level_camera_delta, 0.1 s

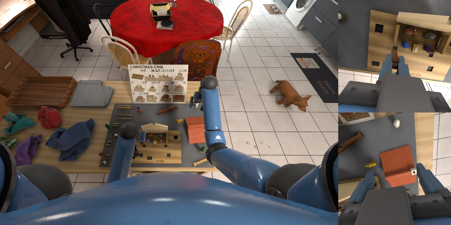R 186 700 456, 0 99 10, 100 0 0, 94. L -169 755 257, 0 98 17, 100 1 -1, 15. Base. Head 0 60. Camera 910, 0 87 50, 100 0 0

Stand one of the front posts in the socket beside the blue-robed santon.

R500500500 L504526499500500500485 B500500500
